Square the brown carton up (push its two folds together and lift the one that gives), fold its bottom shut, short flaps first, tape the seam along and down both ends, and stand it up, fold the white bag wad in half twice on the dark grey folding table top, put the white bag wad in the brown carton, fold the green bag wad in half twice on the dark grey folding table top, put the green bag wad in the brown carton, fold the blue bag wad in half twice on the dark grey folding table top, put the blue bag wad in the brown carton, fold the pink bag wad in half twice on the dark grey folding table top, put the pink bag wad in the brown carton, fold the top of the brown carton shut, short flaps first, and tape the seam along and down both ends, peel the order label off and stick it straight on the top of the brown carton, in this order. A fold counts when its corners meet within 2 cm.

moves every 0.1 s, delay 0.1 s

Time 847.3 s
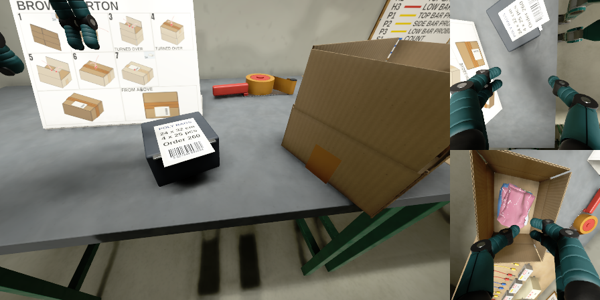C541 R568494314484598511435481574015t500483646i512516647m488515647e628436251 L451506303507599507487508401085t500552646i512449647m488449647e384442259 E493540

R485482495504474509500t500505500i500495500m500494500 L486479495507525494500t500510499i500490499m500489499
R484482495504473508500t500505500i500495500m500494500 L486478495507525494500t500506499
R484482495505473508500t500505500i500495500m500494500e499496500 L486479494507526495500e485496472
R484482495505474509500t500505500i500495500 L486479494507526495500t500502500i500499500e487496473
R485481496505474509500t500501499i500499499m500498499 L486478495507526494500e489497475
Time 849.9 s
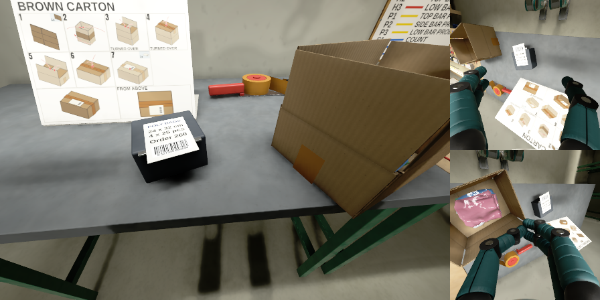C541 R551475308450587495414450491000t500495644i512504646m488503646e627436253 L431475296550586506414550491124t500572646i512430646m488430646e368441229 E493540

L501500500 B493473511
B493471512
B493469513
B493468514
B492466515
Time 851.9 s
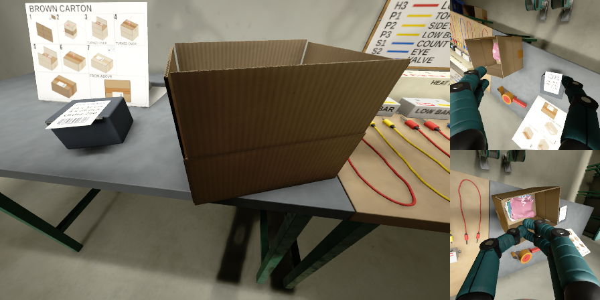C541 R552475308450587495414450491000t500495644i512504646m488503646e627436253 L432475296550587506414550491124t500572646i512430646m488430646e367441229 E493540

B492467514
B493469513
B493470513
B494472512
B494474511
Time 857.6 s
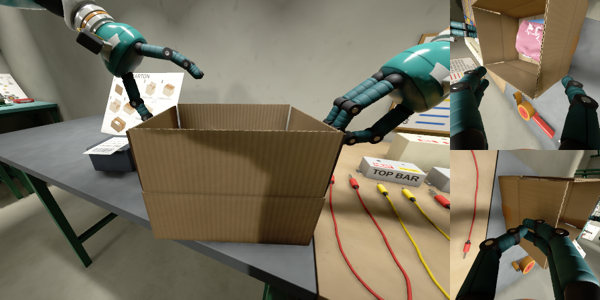C526 R544525312437576515423437498000t500495644i512504646m488503646e627456247 L474511334570571495429570505124t500572646i512430646m488430646e389470277 E502525

R485495501 L515496499
R481495501500499499500 L520496499500500501500
R480497501500500498500 L521498499500500503500
R479499502500500496500 L524502499501500506500
R477502502500500495500 L526507498501500509500
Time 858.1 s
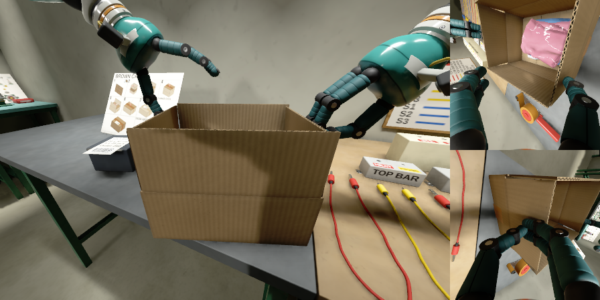C526 R536523312439578514421439498000t500495644i512503646m488503646e624455252 L483510333568573495427568505126t500574645i512430646m488430646e393469280 E502525

R477506502499501495500e482492521 L529512497500500511500t500496501e526489516
R476508502499501495500 L531518497500500513500t500492502e532489517
R478512502499501494500 L531523498501500515500t500490503e537490517
R480515502499501494500 L528525498501500518500t500489504
R484519501499501494500t500510495i500495497m500493496 L523528498501499519500t500490504
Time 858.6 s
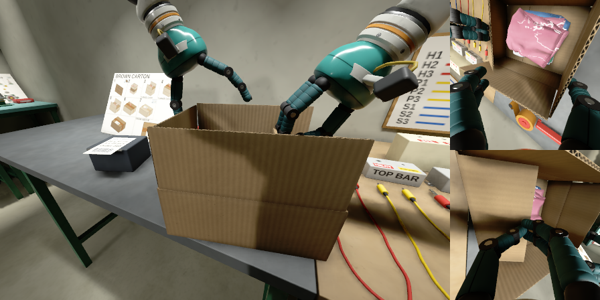C526 R525528313448584514415447500000t500495644i512502645m488503646e614452263 L496519332546589496412546507126t500575643i512430646m488430646e408463288 E502525

R487518501500501495500t500519489i500488493m500485492 L519527498501499519500t500490504
R491515501500501496500t500522487i500483491m500481490 L514525498501500519500
R495512501500501497500i500484491 L511522499502500518500
R498509501500500498500 L508520499502500516500t500498500
R499505500 L505517499501500514500t500501500
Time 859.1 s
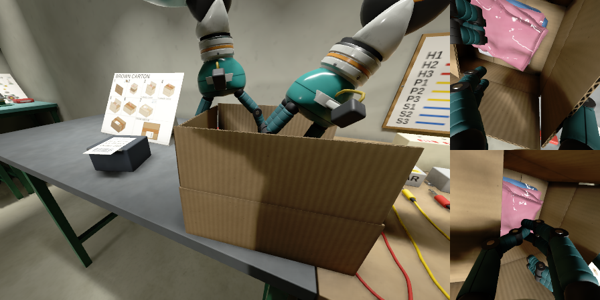C526 R519535314455588514411454501000t500500642i512502645m488501645e606453271 L504532332513599499401513507118t500565647i512430646m488430646e432461294 E502525

R500500500500499499500 L503514500500500510500
R501496499501497499500t500516490i500487493m500486492 L503512499500500506500t500503499
R503487498504493499500t500510494i500492496m500491495 L501510500t500503499
R506478497506490498500t500504498i500497499m500496498 L500507500t500504499
R506475496506489498500t500498500i500502500m500501500 L500507499t500503499
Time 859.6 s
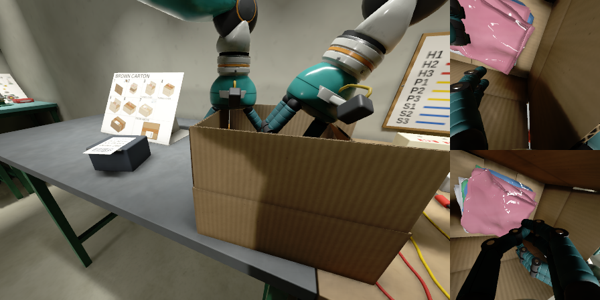C526 R520532313456589513410456493000t500499643i512503645m488502645e606452270 L504538332500600500400500507121t500569646i512430646m488430646e442463294 E502525

R505474496506487497500t500496501i500502501m500501501 L500507499t500503499
R501471493508482496500m500501500e503484492 L500506500
R496468489511478494500
R493467487512476493500i500501500
R493468487512475493500t500499500i500501500
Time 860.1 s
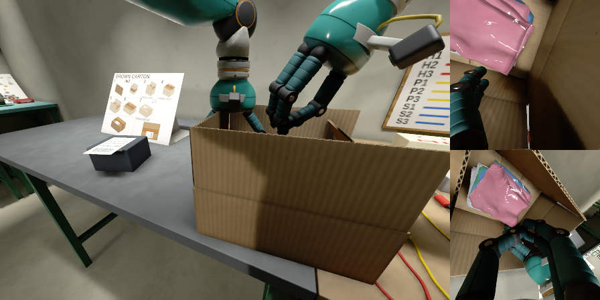C526 R521517309459590514415468458000t500496643i512504646m488503646e609444266 L504539332500600500400500507124t500572645i512430646m488430646e442464294 E502525

R492474485512474494500 Lt500499500
R491482483513473494500
R491491481514472493500e496491499
R491498479514471493500e495492500 Le502498500
R491502478513470493500e495496502
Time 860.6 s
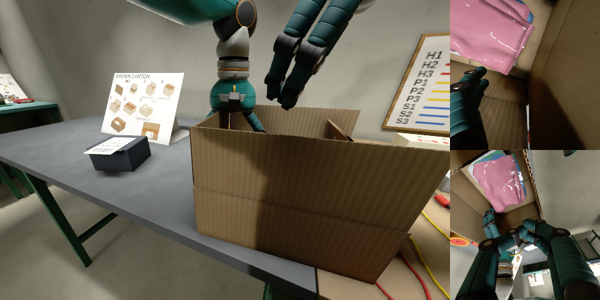C526 R517506301462591516441490420000t500496643i512505646m488503646e608438264 L504539332500600500400500507124t500571645i512430646m488430646e442464294 E502525

R491503479513471493500i500499500e495497503
R493508481511477494500e495499504
R495512485508483496500e495500504
R497518491505491498500t500499500e496505506
R499521495503498499500
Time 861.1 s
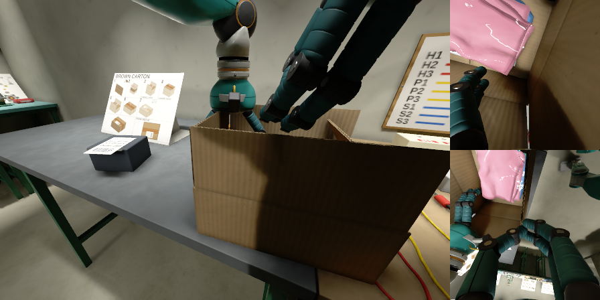C526 R512511289465592519486515402000t500495643i512504646m488503646e605437265 L504539332500600500400500507123t500571645i512430646m488430646e443463294 E502525

R500514498502501500500
R500504499i500499500
hold
Rm500501501
R500499500 L501503499
R499489498 L501496499
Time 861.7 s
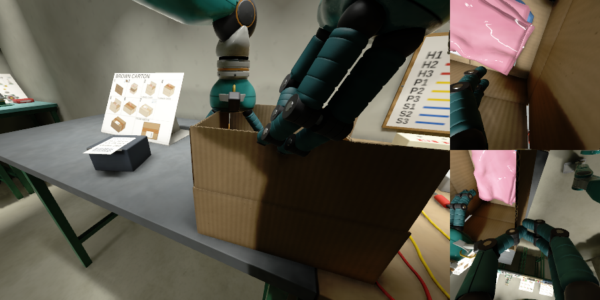C526 R512515288465591522486518403000t500495643i512504646m488503646e604439267 L504539332500600500400500507123t500571645i512430646m488430646e443463294 E502525

R499479495 L500488499
R501475495 L496482500
R504477496498502501500 L490482501
R513484502494507504500 L481486501
R523490508491512507500 L474489502
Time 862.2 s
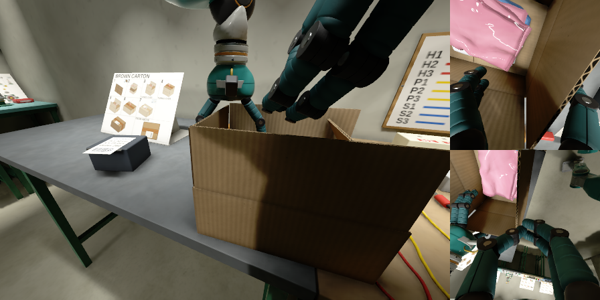C526 R513505286465591522484517403000t500495643i512504646m488504646e606435263 L502533332500600500400500508123t500571645i512430646m488430646e440459294 E502525

R530494511489515508500m500499500 L472491502
R532494512489516508500t500501501 L474494502
R531495512489516508500e523506473 L478497503e484494497
R531495512488515508500 L482499504
R532495512488515508500m500499499 L485500504
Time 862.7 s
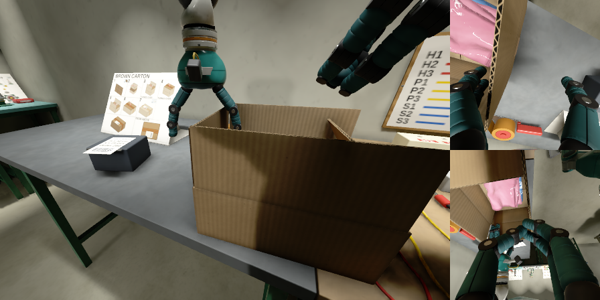C526 R527501291457589515458495409000t500495644i512504646m488504647e620438249 L489528333500600500400500507123t500571645i512430646m488430646e428456293 E502525

R532495512489516508500 L485501503
R531495512489516508500 L485501502
R530496513489515508500 L484501501
R527499515489515508500 L485501501m500501501
R524501516489515507500 L485501501
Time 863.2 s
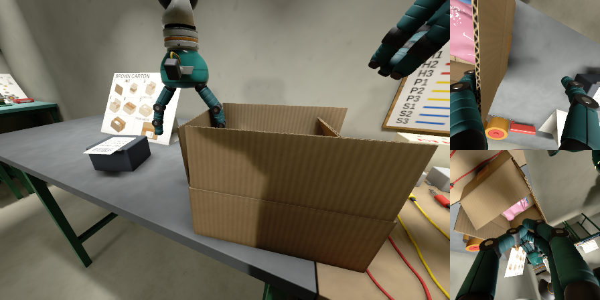C526 R544498298447584511437469429000t500495644i512504646m488504646e628443237 L481528335500600500400500508124t500571645i512430646m488430646e422455291 E502525

R518503515490515507500 L486501501
R511504513491514507500 L485501501
R507506513491513506500 L485501500
R506507514491512506500e498501506 L485501500
R504509515491512507500t500501500 L486501501
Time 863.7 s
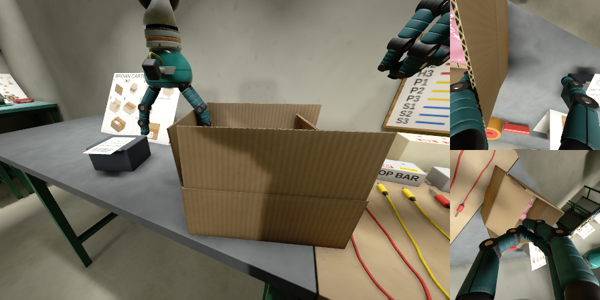C526 R553499306438578511427449455000t500495644i512504646m488504646e629445235 L473528335500600500400500508124t500571645i512430646m488429647e415455290 E502525

R503509516491513507500 L485500501m500502500
R503510516491513506500 L485500501
R503509515491513506500 L486500501m500501500e492497496
R503509515492513506500m500498499 L486501501m500499500e492496496
R503509515492512506500 L485500501
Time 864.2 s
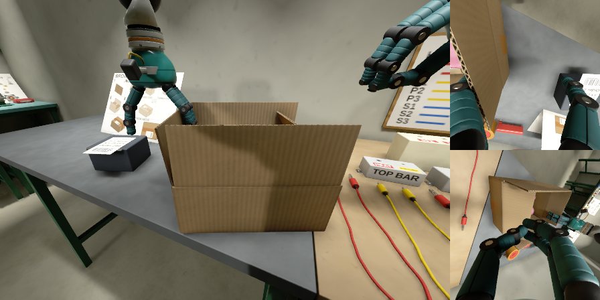C526 R555504314432572514427434483000t500496644i512504646m488504646e628447240 L465528336500600500400500508123t500571645i512430646m488432647e410455288 E502525

R501506509495507504500 L485501500m500499500
R500502503 L486500501i500501501
L491500500
hold
Li500502501
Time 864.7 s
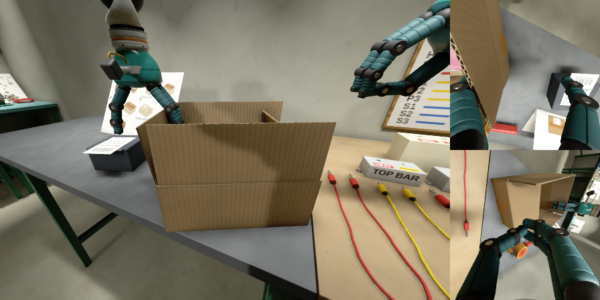C526 R556506318430569516430429496000t500496644i512504646m488504646e628449242 L458528336500600500400500507124t500571645i512429647m488430647e405454286 E502525

hold
hold
R496512510500498500500 L504490500i500501500
R493524521500496500500 L507481501500500498500
R491530525500495500500 L509481502500499491500
R491530525500495500500 L508487501500497483500i500499500
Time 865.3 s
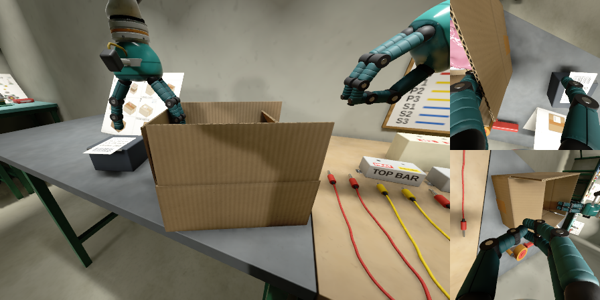C526 R554512322429569514430429494000t500496644i512504646m488504646e626452247 L460524336501600500400501507123t500571645i512431647m488430647e406453286 E502525

R490530524500495500500e485530528 L508490500500497480500
R490529522500495500500e484531525 L508491500500497479500
R492528517500497500500e485525520 L510492501500497479500
R491524512501498500500e489520513 L510492500500497479500
R491522505e493520508 L510492499500497479500
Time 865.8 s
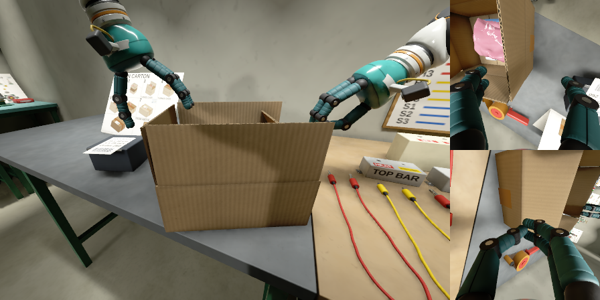C526 R549527334428569507431429488000t500496644i512504646m488504646e617466262 L466518336536593500407536502123t500571645i512430647m488430647e395457280 E502525

R492520502 L509492500500497479500
R492519501t500501500 L510491500500498479500
R491521500 L509494500500498481500
R491520500 L506496501500498488500
R492518499 L502498500500499495500
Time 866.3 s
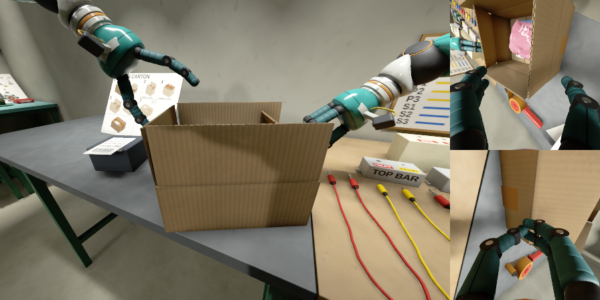C526 R544539336428569507431429487000t500496644i512504646m488504646e614475265 L472513336568574502426568498123t500571645i512430647m488430647e387465275 E502525

R496511499
R499504500
hold
L500501500
L501500500
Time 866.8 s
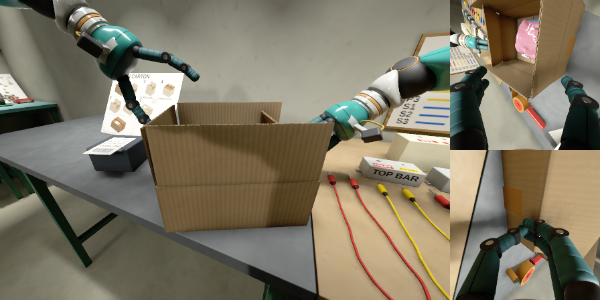C526 R542544335428569507431429487000t500496644i512504646m488504646e613478266 L472512336571571503429571497123t500571645i512430647m488430647e386467275 E502525

R498500500 L507498501e504495503
R496500500 L513495501
R495500500 L515494501
R496500499 L516495501
R497500499 L518497501500500501500
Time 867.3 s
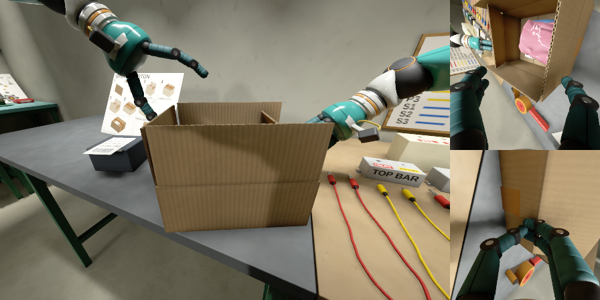C526 R541544335428569507431429487000t500496644i512504646m488504646e612478266 L477510336571571503429571497123t500571645i512430647m488430647e389465277 E502525

L519499501
L520502501500500502500
L521505501500500502500
L523509500500500502500t500494503
Rm500499500 L525513500500501501500t500489505e516501511
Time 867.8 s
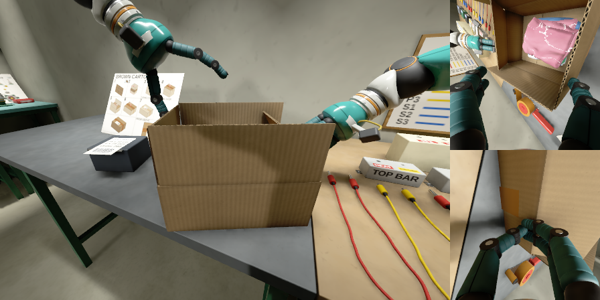C526 R541544335428569508431429487000t500495645i512502645m488502646e613478266 L486511337567574503426567497126t500581641i512430647m488430647e395464281 E502525

L526515500499501501500t500484507
Rt500502499 L526518499499500500500t500478509
Ri500503501 L525519499500501499500t500471512
R492502500m500502501 L525521498500501499500t500465514
L525522498499501498500t500460515
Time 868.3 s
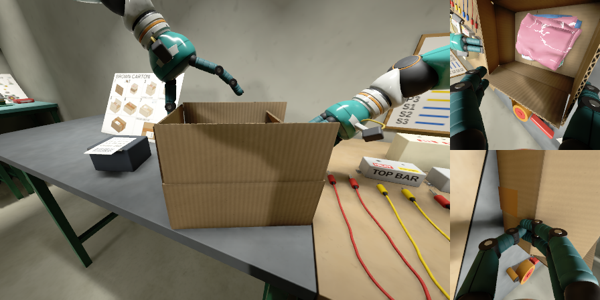C526 R543543336428569508431429487000t500493645i512500644m488500645e614478266 L493517338558582503418558497126t500592635i512430647m488430647e404462286 E502525

R490502500499499500500t500503499 L524522497499501496500t500454516
Ri500506502 L523520497499501495500t500451515
Rt500503499m500505502 L522517496500501494500t500448514
Rt500503498 L523517496500502493500t500448513
L524518496499502492500
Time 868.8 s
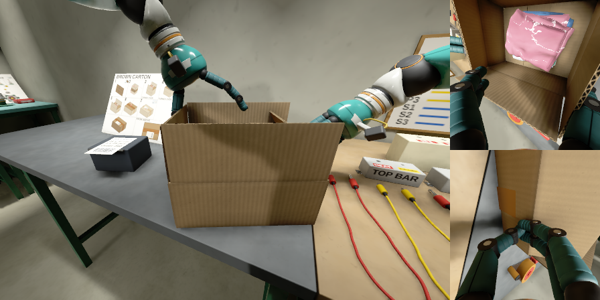C526 R544543336428569508430430488000t500491645i512497642m488497643e614478266 L494523339549587504413549496126t500587638i512430647m488430647e410462289 E502525

R501502502500500500500i500509504m500507503 L501501502500500500500i500499500m500499500
L501499502500500499500t500452512
Rt500503499
Ri500507503m500506502 Lt500471504
Rt500502499 Lt500472504
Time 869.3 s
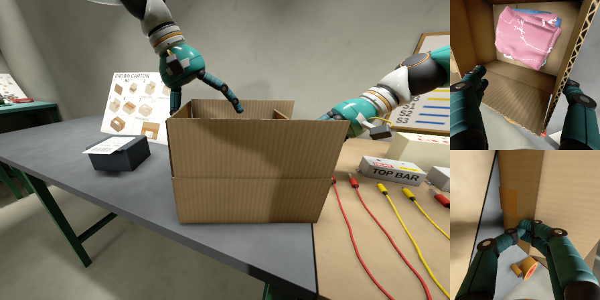C526 R546543336429570509430430488000t500492644i512498643m488498643e615477265 L492523340543590504410543495120t500566647i512429647m488429647e411460289 E502525

Lt500474504
Rt500502499i500509504 Lt500475504
R491501499 Lt500475503i500501499m500501500
R492501499m500508503 L507501497t500475503
R493501499t500502499 L503500497
R493501500 L501500497t500477503
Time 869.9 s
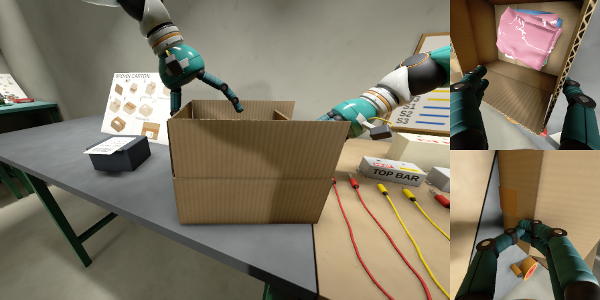C526 R546543336429570509430430488000t500491644i512498642m488498643e615477265 L492523340545589504411545496119t500567647i512430647m488430647e410460289 E502525

R495500500t500501499 L499499498t500480503
R498499500 L497496498t500484502
R501497500i500509503m500507503 L495494498t500487502
R503496500i500508503 L493493498t500492501
R505497500 L492494499t500498500
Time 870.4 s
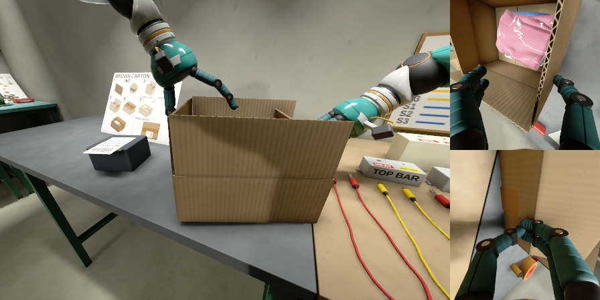C526 R547543336428569508430430488000t500492644i512501643m488501644e615477264 L489522339547588504412547496108t500555649i512430646m488430647e406460287 E502525

Ri500503501 L494496500t500504499
R502501500t500511495i500493497m500493497 Lt500512498
Rt500520489i500485492m500485492 Lt500516497
Rt500497503i500500502m500502502 Lt500513497
Rm500504502 Lt500508498
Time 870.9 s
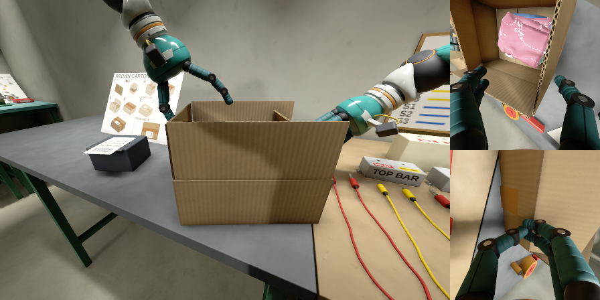C526 R548542336428569508430429488000t500496642i512504644m488503645e615477264 L486520339548588504412548496113t500560648i512430646m488430647e404460286 E502525

Rt500495503i500502502
R500501500t500497500i500501500m500500499 Lt500502499
Rt500510494i500492495m500491495 L499501500
Rt500519488i500485491m500483491
R499501500t500521487i500483491m500482491 L500501499
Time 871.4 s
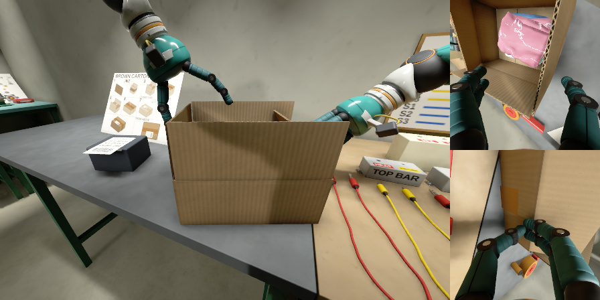C526 R549542336428569508430430488000t500494643i512504646m488504645e615477264 L486520339548588504412548496124t500571646i512430646m488430647e404460286 E502525

Rt500513493i500490495m500489495
Rt500505497i500496498m500495498
R502487498t500499500i500501500m500500501 L499488500500500502500
R505467496t500495502i500504502m500503502e508479493 L498469501501501506500e507476499
R506453494m500503501e509471490 L499457501502501508500e511468499
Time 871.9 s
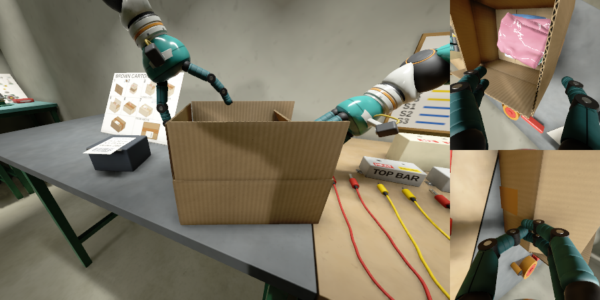C526 R549540336428569508430429488000t500496642i512502644m488502645e616476264 L486518339547588504412547496124t500571645i512430646m488430647e404459286 E502525

R504452491e509473489 L501458500501500509500
R498454487497500497500e506471491 L510472500502501513500
R489454482495501491500t500510496i500492497m500493497e501464494 L522487503503501519500
R482457478493501486500t500519489i500485492m500485492e495462498 L530499503503501520500
R477462476493502485500t500521487i500483490m500483490e490464502 L531505502503501517500
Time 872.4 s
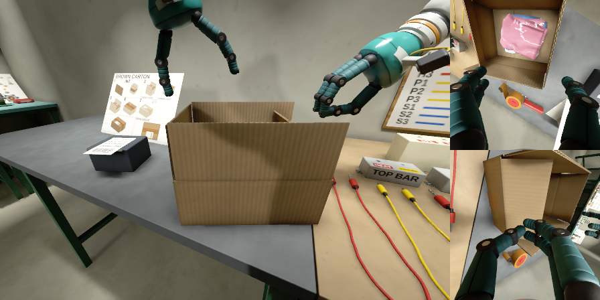C526 R548515330433574507426434491000t500494643i512504646m488504646e619460258 L490502339526596507404526499124t500571645i512430646m488430647e417445287 E502525

R474472479494502487500t500513492i500490494m500489494 L526509501503501512500
R473484485495501490500t500505498i500496498m500495498 L522509501502501508500
R473496490496500492500t500499501i500501501m500500501 L515508501501501505500
R473502494496500494500t500495502i500504502m500503502
R471505495497501494500
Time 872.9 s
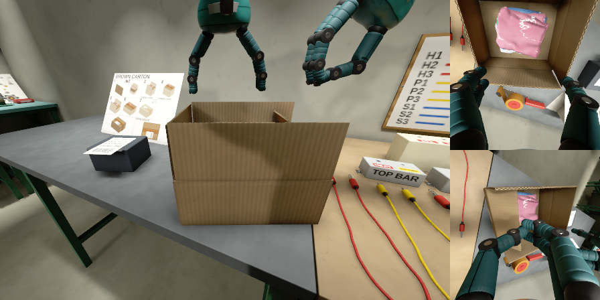C526 R535503320451587500413451498000t500497642i512503645m488502645e612447263 L502506340505599511400505502124t500571645i512430646m488430647e439443290 E502525

R470507496497501494500e477491516
R470509495497501495500i500501500m500501500
R471508496498501495500t500504498i500496498m500497498
R479506497498500496500t500514493i500488494m500489494
R491503499499500498500t500521487i500482490m500483490
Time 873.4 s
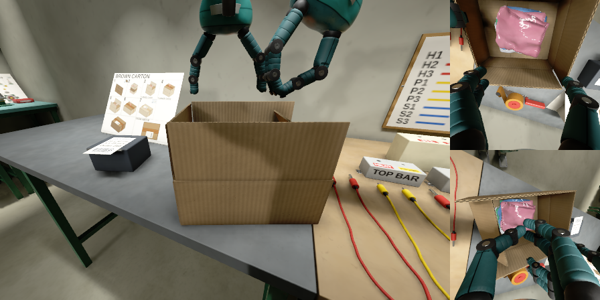C526 R520506318461592496408461502000t500493643i512505645m488504646e600443272 L502506340505599511400505502124t500571645i512430646m488430647e439443290 E502525

R498501500t500516491i500487494m500486493
Rt500508496i500493497m500492497
Rt500502499i500498499m500498499
R500508499t500496502i500503501m500502501 L500508501
R500520497t500495502i500503502m500503501 L500521503
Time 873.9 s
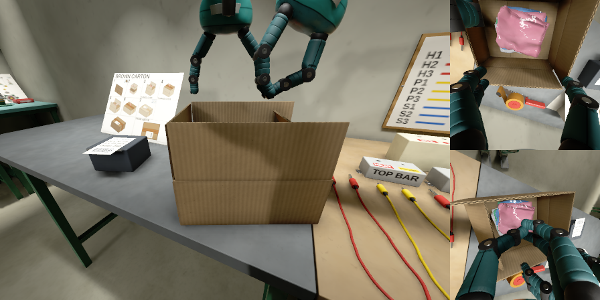C526 R517507317462593495407462503000t500497642i512502645m488502645e597443273 L502506340505599511400505502124t500571645i512430646m488430647e439443290 E502525

R501527494 L500528506
R500526493 L500526508
R500518490t500504498i500496498m500497499e503503499 L500517510
R500509486t500514493i500489494m500489495 L500509513
R500503484t500522487i500483490m500482490 L500504515
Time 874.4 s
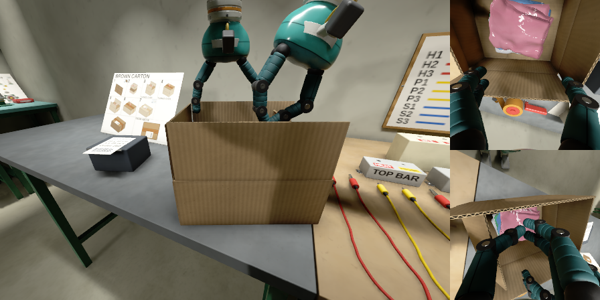C526 R517518315462592495407462503000t500492644i512505646m488504646e599448274 L502517343505599511400505502124t500571645i512430646m488430647e440450292 E502525

R500503484t500516491i500487493m500486493 L500503516
R500503484t500508495i500493496m500492496 L500502516
R500502484t500501499i500498499m500497499 L499502516
R498502485t500495502i500503502m500502501 L499502511
R496502486500501500500t500495502i500504502m500503501 L498501506501500500500
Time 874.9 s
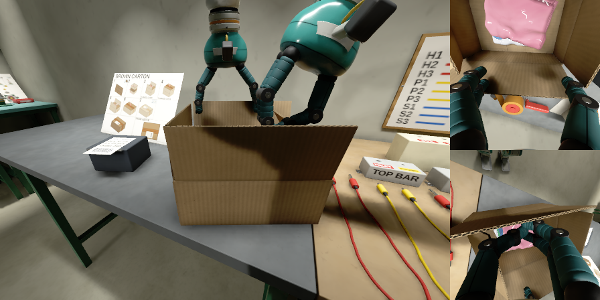C526 R517520306462592495407462503000t500497642i512502644m488501645e602446271 L503519352506599510400505502124t500571645i512430646m488430647e447455293 E502525

R493501487499502500500 L496501501501501500500e497495500
R491501487499502500500t500498501 L494500497501501501500e493493499
R490501488499502500500i500502501 L494499494500501501500
R490501488499502500500t500510495i500494497m500492496 L495500494500500500500
R490500488499502500500t500519490i500487493m500485492e493493502 L495500494500500500500m500502500
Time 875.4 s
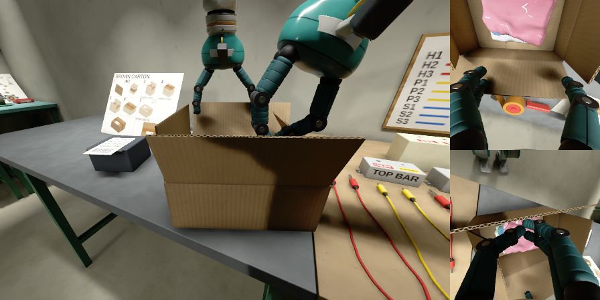C526 R514521300462592497408462506000t500492643i512504645m488504646e602445271 L501519351506599510400505507125t500571645i512430646m488429646e445454293 E502525

R490500488t500521488i500484492m500483491 L495500494500501500500
R490500488500502500500t500513493i500490495m500489495 L494499495501501500500m500503501
R490501488500502500500t500505497i500496498m500495498 L495500494501500500500m500503501
R493501491499502500500t500499500i500501501m500499500 L496499496500500500500
R496500494t500495502i500504502m500503501 Lm500503501
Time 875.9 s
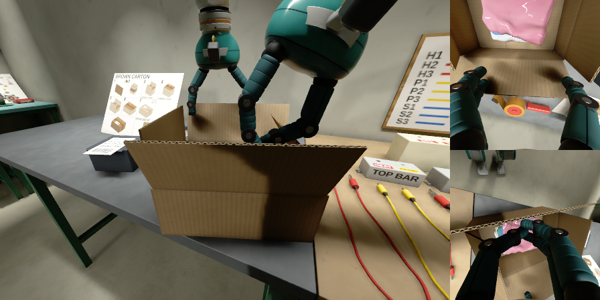C526 R509521295462592499408462509000t500497642i512501644m488501645e599442272 L498519347506599511401505511124t500571645i512430646m488429646e439452292 E502525

Ri500504502
Rm500502501 Lm500502501
L499500501
R499500503 L498499497
R500498510m500499500 L498497490
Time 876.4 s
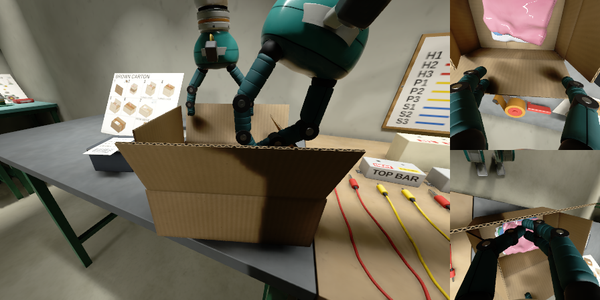C526 R508520294462592498408462511000t500493643i512503645m488504646e598442272 L498519346507599510401506512124t500571645i512430646m488430647e438452292 E502525

R500496515t500509495i500495498m500491496 L498496486
R500495516t500518490i500488494m500484492 L498494485
R501489514t500521487i500485491m500483490 L499488487m500501501
R501481511t500513493i500491495m500489494 L500480489
R501474508t500505497i500496498m500495497e499488496 L500475491m500499499e496482495
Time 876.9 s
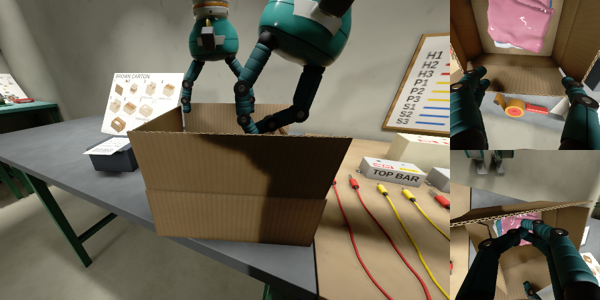C526 R509516301462592498408462511000t500498641i512501644m488500645e598443273 L497515339506599511401505510123t500571645i512430646m488431647e433448291 E502525

R501473507t500499501i500501501m500501500 L499473493m500499499
R514478509502499503500t500495502i500504502m500503501 L491478494498500494500
R535487514504499507500 L480486495497501485500
R550495516505500510500i500503501 L472492496495501479500
R553496517506500511500e544515465 L470493497494501478500
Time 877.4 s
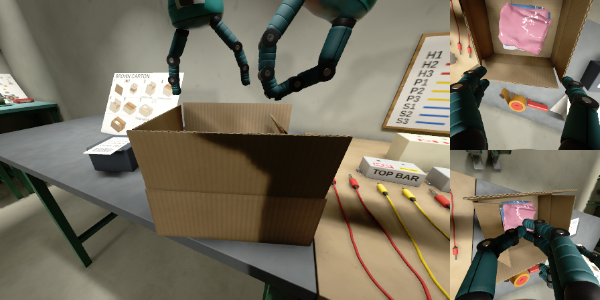C526 R518505307456590501411456508000t500494643i512505646m488503646e604440267 L492504336520598508403520511124t500571645i512430646m488431647e422443288 E502525

R550498517507499511500t500504499i500497499m500497499e536513466 L472496497495501478500
R546504517506499511500t500513493i500489495m500489495e529515471 L474501497495501478500
R538516516505499510500t500521487i500482490m500483490 L477510498494502479500
R527526516505499508500t500516490i500486492m500486492 L481519500495502481500
R519533516505500507500t500508495i500493496m500492496 L484522500496501482500
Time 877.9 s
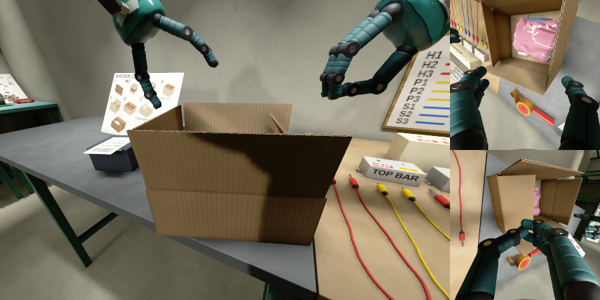C526 R542509316439578510421438502000t500498641i512501644m488501644e623449251 L479504334557582497418557509124t500571645i512430646m488431647e397455281 E502525

R516539515504500507500t500501499i500498499m500498499 L485525500496501482500e482531490
R512540513504500507500t500495502i500503502m500503502 L489519500497501486500e489523493
R507538512504500506500t500495502i500504502m500503502 L496509500
R502532508503500504500t500496502
R498527504
